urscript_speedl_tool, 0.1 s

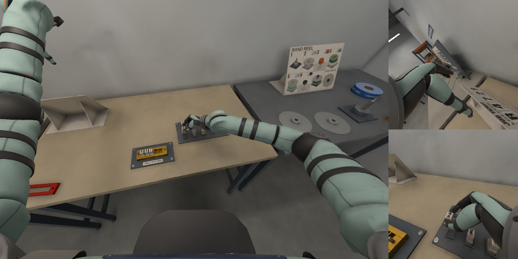R -50 490 415, -68 72 -14, -21 0 98, 6, tips 13 25 104, 14 51 105, 5 37 59. L -578 198 507, -29 94 19, 95 31 -6, 81, tips 13 10 103, 18 -89 104, 3 -89 105. Base. Head 0 47. Camera 1429, 0 77 64, 100 0 0

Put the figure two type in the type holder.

speedl(in_tool([0.134, -0.063, 0.043, 0.00, 0.00, 0.00]), a=5) # right
rq_move(255) # right
set_thumb([0.000, 0.000, 0.000]) # right
set_index([0.000, 0.000, 0.000]) # right
set_middle([0.000, 0.001, -0.016]) # right
speedl(in_tool([0.000, 0.000, 0.000, 0.00, 0.00, 0.00]), a=5) # left
rq_move(0) # left
set_thumb([0.000, 0.000, 0.000]) # left
set_index([0.000, 0.000, 0.000]) # left
set_middle([0.000, 0.000, 0.000]) # left
set_base([0.000, 0.000, 0.00])
set_head([0.00, 0.00])
